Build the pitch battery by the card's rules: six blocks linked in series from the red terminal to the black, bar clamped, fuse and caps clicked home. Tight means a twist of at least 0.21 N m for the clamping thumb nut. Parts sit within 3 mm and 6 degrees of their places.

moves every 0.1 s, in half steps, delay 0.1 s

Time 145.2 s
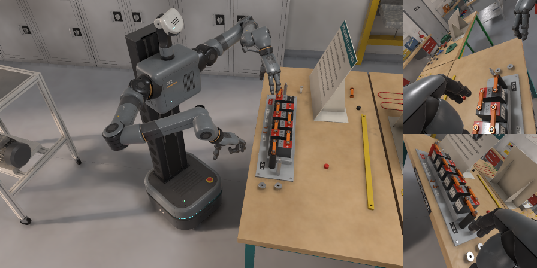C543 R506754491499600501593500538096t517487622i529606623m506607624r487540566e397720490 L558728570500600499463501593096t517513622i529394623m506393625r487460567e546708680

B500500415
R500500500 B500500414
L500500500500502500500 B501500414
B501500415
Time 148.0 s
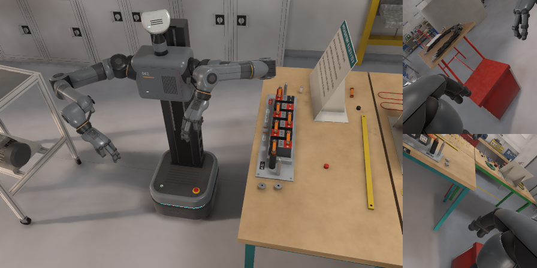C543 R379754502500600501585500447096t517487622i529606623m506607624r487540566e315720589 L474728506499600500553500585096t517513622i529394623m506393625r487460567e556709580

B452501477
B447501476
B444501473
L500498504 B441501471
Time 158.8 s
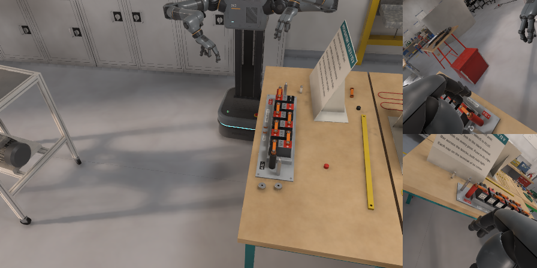C543 R492754687500600501581500442096t517487622i529606623m506607624r487540566e433721777 L595719684496600496558505581096t517513622i529394623m506393625r487460567e674716753

L598412486492498508500
L600416485491498505500
L607422486491498505500
L612428488493498506500
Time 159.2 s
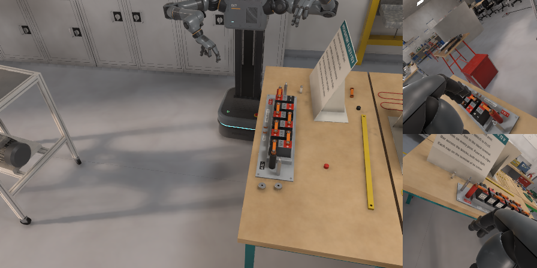C543 R492754687500600501581500442096t517487622i529606623m506607624r487540566e433721777 L616701680491599490557514581096t517513622i529394623m506393625r487460567e674722752

L617440488496498505500e500484500
L621448487495496502500e501474503
L626460487
L627474488498496499500
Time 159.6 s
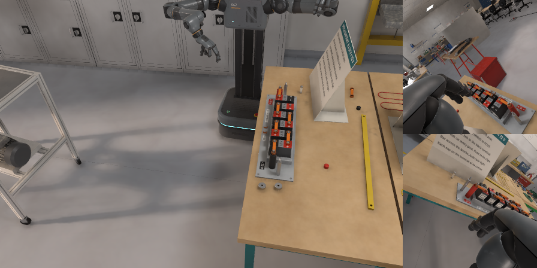C543 R493754687500600501581500442096t517487622i529606623m506607624r487540566e433720778 L641689677487598486554519582096t517513622i529394623m506393625r487460567e674720752

L630490487498494499500
L630508487501492498500
L625530485503492497500
L618548484504492495500
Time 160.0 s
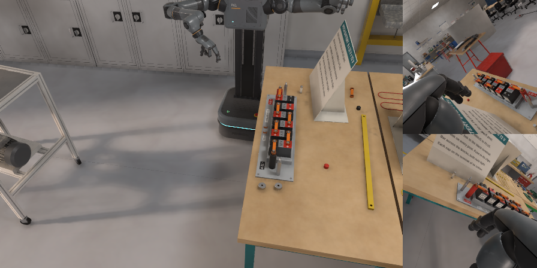C543 R493754687500600501581500442096t517487622i529606623m506607624r487540566e433720778 L668688674487598485551519584096t517513622i529394623m506393625r487460567e674716752

L608570484505490493500e504506506
L596586481506490492500
L581600479508490492500
L567610477507490494500
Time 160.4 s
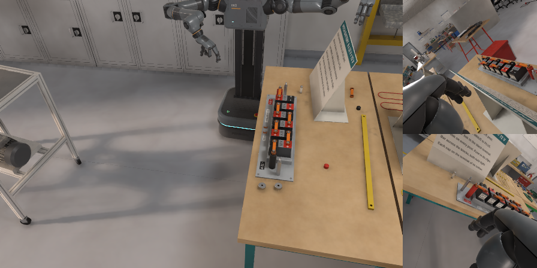C543 R493754687500600501581500442096t517487622i529606623m506607624r487540566e433720778 L690704671492599488546514588096t517513622i529394623m506393625r487460567e675717753

L551618474507490494500
L538622473507490494500
L525624472507490494500
L515626471504490495500e500554511
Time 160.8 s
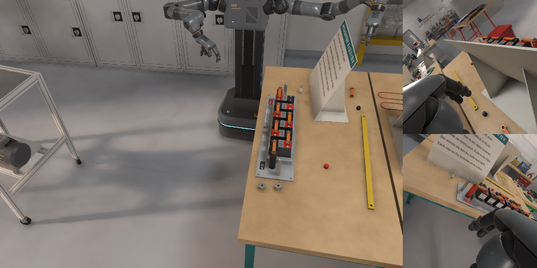C543 R493754687500600501581500442096t517487622i529606623m506607624r487540566e433720778 L700726666495600493541509591096t517513622i529394623m506393625r487460567e675727753

L505626469504490495500e497552512
L497626468503490497500
L488624467503492497500
L480624465503492497500
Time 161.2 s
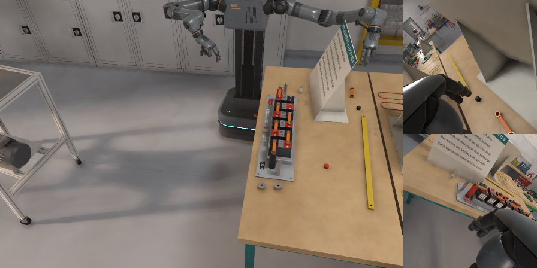C543 R493754687500600501581500442096t517487622i529606623m506607624r487540566e433720777 L701756658498600497533504594096t517513622i529394623m506393625r487460567e674738755

L474622465503492499500
L470618463501492498500
L468608464501492498500
L470590469500492500500
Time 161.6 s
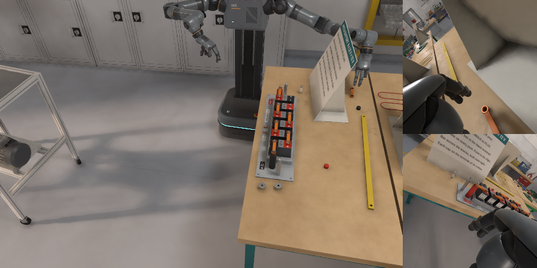C543 R493754687500600501581500442096t517487622i529606623m506607624r487540566e433720777 L696782650500600499528501596096t517513622i529394623m506393625r487460567e670749753

L479552482
L492516494
hold
hold
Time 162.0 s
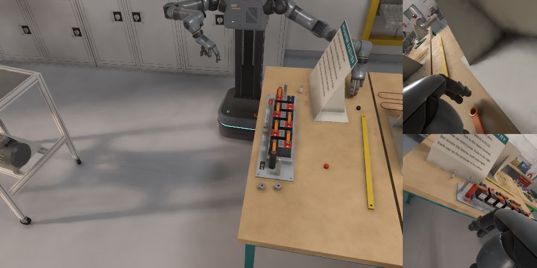C543 R492754687500600501581500442096t517487622i529606623m506607624r487540566e433720778 L692792647500600499525501597096t517513622i529394623m506393625r487460567e666754751

hold
hold
hold
hold
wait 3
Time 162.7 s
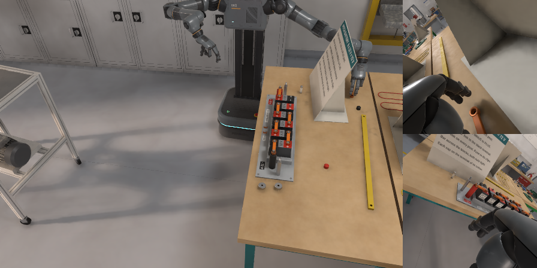C543 R492754687500600501581500442096t517487622i529606623m506607624r487540566e433720777 L693792647500600499525501597096t517513622i529394623m506393625r487460567e667754752

hold
L500500500
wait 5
L503506499500504500500
L503510497500506500500
L503516497500506500500
L503518499
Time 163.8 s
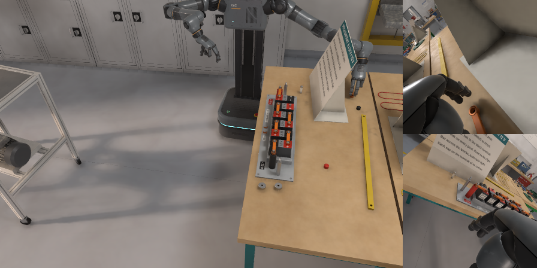C543 R492754687500600501581500442096t517487622i529606623m506607624r487540566e433720777 L693793647500600499527501596096t517513622i529394623m506393625r487460567e666754750

L502520501500502500500
L500520500500502500500
L500518500
L500514500
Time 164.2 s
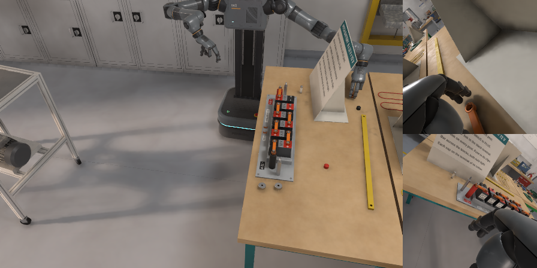C543 R492754687500600501581500442096t517487622i529606623m506607624r487540566e433720777 L693797647499600499529501596096t517513622i529394623m506393625r487460567e665755749

hold
L500502500
hold
hold
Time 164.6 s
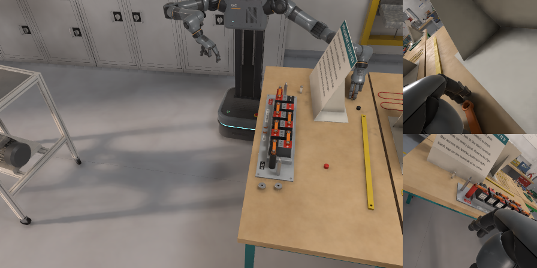C543 R492754687500600501581500442096t517487622i529606623m506607624r487540566e433720777 L693799646499600499529501596096t517513622i529394623m506393624r487460567e665755749

hold
L500500500
Lt500488502i499509501m500505500
L500502500t500483502i499515501m500511500
Lt500484501i499514500m500512500
L500504500t500501500i500501500m500513500
Lt500496501i500501501m500502501
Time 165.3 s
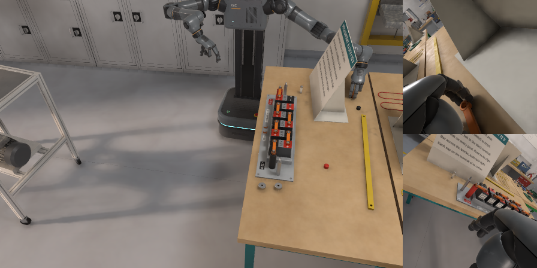C543 R492754687500600501581500442096t517487622i529606623m506607624r487540566e433720777 L693799646499600499529501596081t517500623i528406624m506400624r487460567e665755749

Lt500489501i500504501m500504501r500500498
Lt501480501i499509501m500504501r500500497
Lt501481501i499509501m500506501r500500497
Li499510501r500500497
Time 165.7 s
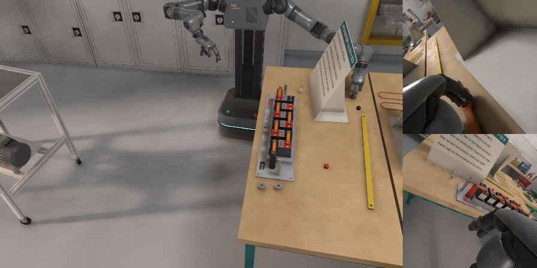C543 R492754687500600501581500442096t517487622i529606623m506607624r487540566e433720777 L693799646499600499529501596080t516500624i528406625m506401624r487460564e665755749

Lm500507501r500500497
L504492502503502499500m500507500r500500497
L508470506501504498500r500500497
L516438514498510499500
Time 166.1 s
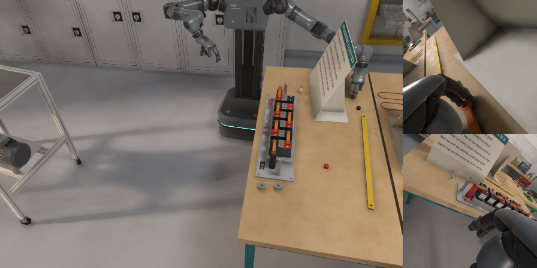C543 R492754687500600501581500442096t517487622i529606623m506607624r487540566e433720777 L694799647500600499530501595079t517499624i528405625m506401625r487459561e665755749

L526412525496518498500r500499497
L534394532496524498500
L537388536496526500500
L534382532496526500500r500499499
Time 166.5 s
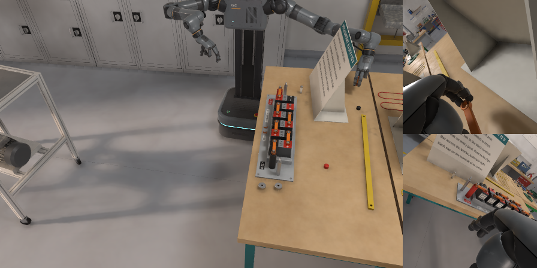C543 R492754687500600501581500442096t517487622i529606623m506607624r487540566e433720777 L699782651501600497541503591079t516499624i528405625m506401625r487459558e669748750

L528378530496524500500
L523376527496522500500
L516374524496520500500
L507372518496518500500
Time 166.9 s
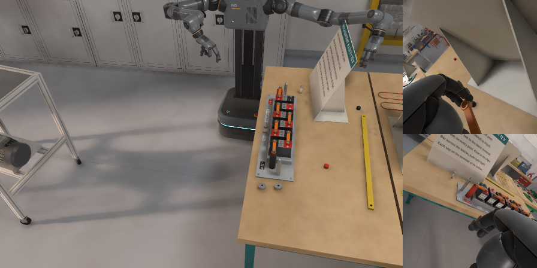C543 R493754687500600501581500442096t517487622i529606623m506607624r487540566e433720777 L706753658500600492558506581079t516499624i528405625m506401625r486458557e671734747

L499374513497514503500
L489380506497510503500e483410469
L478390499499506502500e475422476
L471398496499502502500e475434478
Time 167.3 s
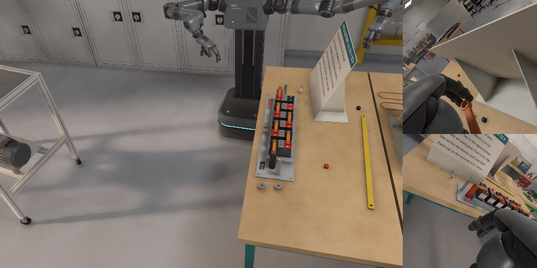C543 R493754687500600501581500442096t517487622i529606623m506607624r487540566e433720777 L705730660498599489565509575079t516499624i528405625m506401625r486458557e669716741

L456400485498496504500
L441400476498492504500
L424408465500488504500
L411420459502484505500
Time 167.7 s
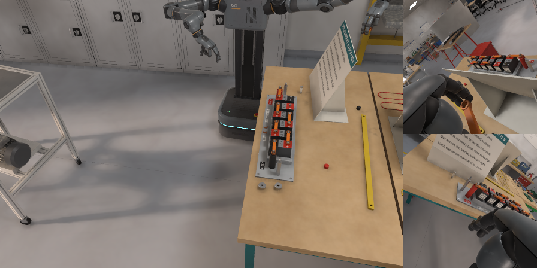C543 R493754687500600501581500442096t517487622i529606623m506607624r487540566e433720777 L695706657496599489563511577079t516499624i528405625m506401625r486458557e664705736

L402438450502480505500
L397454446502476505500
L392472442502474505500
L390486441502474505500
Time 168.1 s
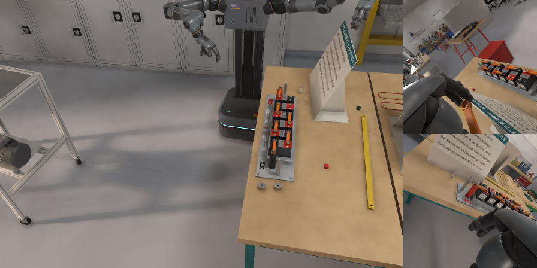C543 R492754687500600501581500442096t517487622i529606623m506607624r487540566e433720777 L676695648494599490551511585079t516499624i528405625m506401625r486458557e660705731

L390500441502474505500
L391510439503474503500t502483500r500499500
L391522439503474503500
L393532440501476503500
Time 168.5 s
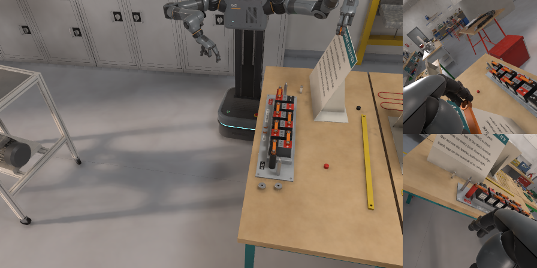C543 R493754687500600501581500442096t517487622i529606623m506607624r487540566e433720777 L650695634493599492531510595079t517499624i528405625m506401625r486457557e655710725

L398544443501478503500
L402552444503480503500
L405562448503482503500
L409572449502484501500
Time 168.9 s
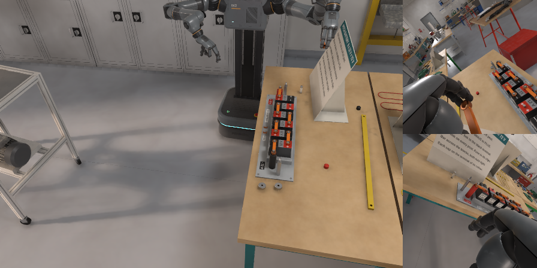C543 R492754687500600501581500442096t517487622i529606623m506607624r487540566e433720777 L630703623492599493517508598079t517499624i528405625m506401625r486457557e647715717

L416582452503488499500
L423588456503490499500
L432596461503494499500
L437602464503498499500
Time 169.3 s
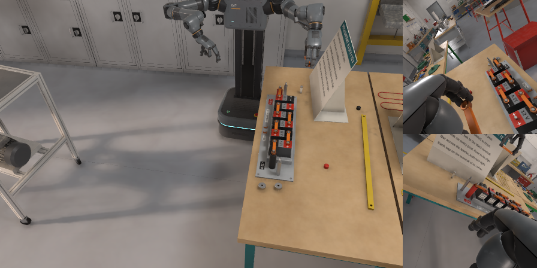C543 R492754687500600501581500442096t517487622i529606623m506607624r487540566e433720777 L612720612493600495507506600079t517499624i528405625m506401625r486457557e638723712

L447608470503502499500
L454614476503506497500
L465618480502510495500
L473620486502514495500
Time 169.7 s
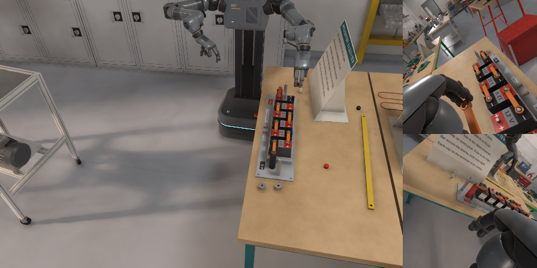C543 R492754687500600501581500442096t517487622i529606623m506607624r487540566e433720777 L599746605495600498509502600079t517499624i528405625m506401625r486457557e631731710

L484612493502516495500
L491598496501516494500
L496558498500512496500
L499522502
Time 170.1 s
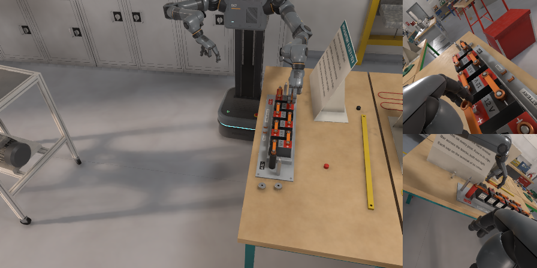C543 R492754687500600501581500442096t517487622i529606623m506607624r487540566e433720777 L596769603500600500520500598079t517499624i528405625m506401625r486457557e628740711

hold
hold
hold
hold
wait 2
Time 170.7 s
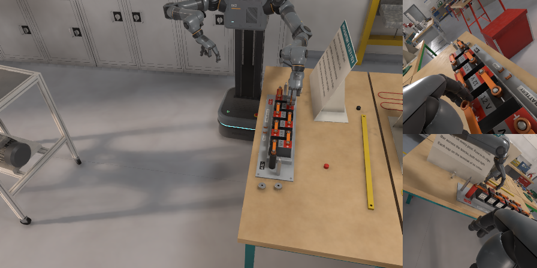C543 R492754687500600501581500442096t517487622i529606623m506607624r487540566e433720777 L596770603500600500521500598079t517499624i528405625m506401625r486457557e628741711

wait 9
L499502502497504497500
L498508504494508493500
L500514504
L501518503
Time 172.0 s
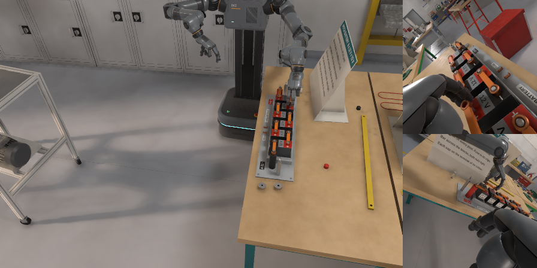C543 R492754687500600501581500442096t517487622i529606623m506607624r487540566e433720777 L596771603503600498524502597079t517499624i528405625m506401625r486457557e629742711

L500520500
L501524498
hold
hold
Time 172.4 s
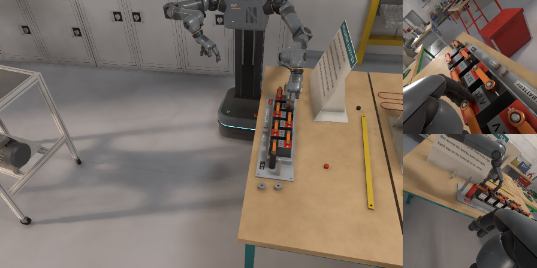C543 R492754687500600501581500442096t517487622i529606623m506607624r487540566e433720777 L596774603503600497525502597079t517500623i528406625m506402624r486457557e629744712

hold
hold
hold
hold
hold
hold
hold
hold
Lt500482501
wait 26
Lt499482500i500509500
hold
hold
hold
hold
hold
hold
hold
hold
hold
hold
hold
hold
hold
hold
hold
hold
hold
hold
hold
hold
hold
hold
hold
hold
Lt500491501i500504501m500503500
Lt500501500i500501500m500501500
L501500498i500499500m500499500
Lt500501500i500499500m500498500
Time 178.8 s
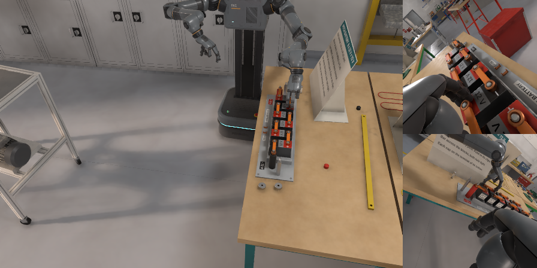C543 R492754687500600501581500442096t517487622i529606623m506607624r487540566e433720777 L596774603503600497524502597082t517502623i528405624m506402624r486457557e629744712

L500498500t500501500i500498500m500497500
L500494500t500502500i500497500m500497500
L499478502500502500500t500507499i501494500m500493500r500502504
L497458507500504500500t500510498i501493500r500502506
L482440525500514500500t500508499r500502507e523480503
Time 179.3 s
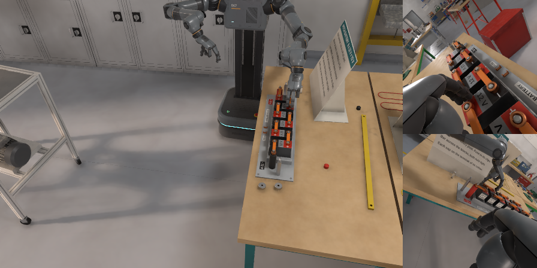C543 R493754687500600501581500442096t517487622i529606623m506607624r487540566e433720777 L596771604503600497525502597094t517507623i529399624m506395624r487458559e629743712

L467432547500524500500i500496499r500501505
L457426564500534500500r500501504
L449426576501540503500
L445428581504544502500
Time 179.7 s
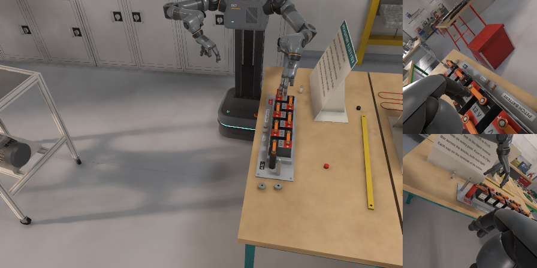C543 R492754687500600501581500442096t517487622i529606623m506607624r487540566e433721777 L590759612503600496540502592096t517514622i529394624m506393624r487460565e635740713

L442430582504546502500
L442434584504546502500
L438436587504546502500
L438438587504548502500
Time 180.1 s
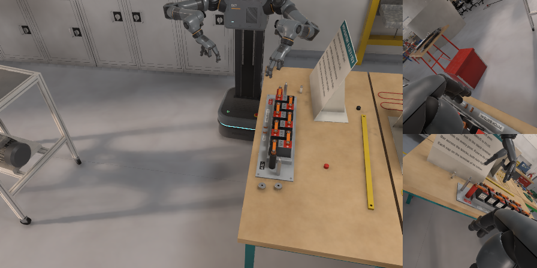C543 R492754687500600501581500442096t517487622i529606623m506607624r487540566e433721777 L576743632501600497570502571096t517514622i529394623m506393624r487460566e639738715

L437440588504548502500
L437444590504548502500
L437448590504550502500
L437456590502550501500
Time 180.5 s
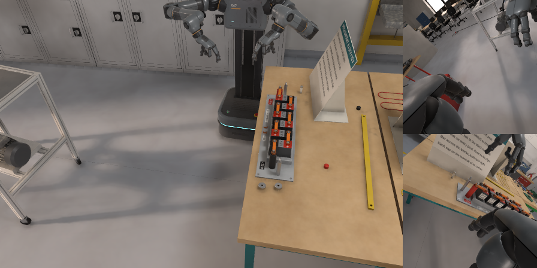C543 R492754687500600501581500442096t517487622i529606623m506607624r487540566e433721777 L564732649500600498589501546096t517514622i529394623m506393624r487460566e637735713

L438468587502548501500
L453492569504538502500
L469512545504524502500
L484514521502512501500
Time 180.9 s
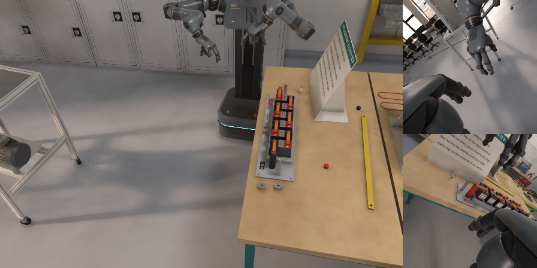C543 R492754687500600501581500442096t517487622i529606623m506607624r487540566e433721777 L552726667499600499599501513096t517514622i529394623m506393624r487460566e632734711

hold
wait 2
L500500500
hold
B500500496
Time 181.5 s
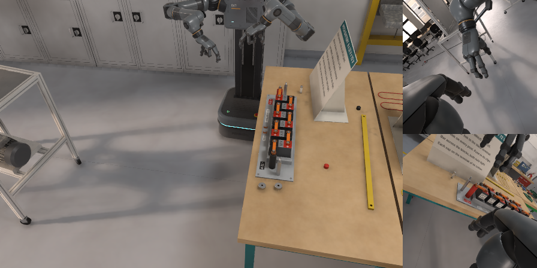C543 R492754687500600501581500442096t517487622i529606623m506607624r487540566e433721777 L550728669499600499600501510096t517514622i529394623m506393624r487460566e631735711

B500500487
L499500502 B500500473
R497500503 L495500502 B500500459
R495500502 B500500448
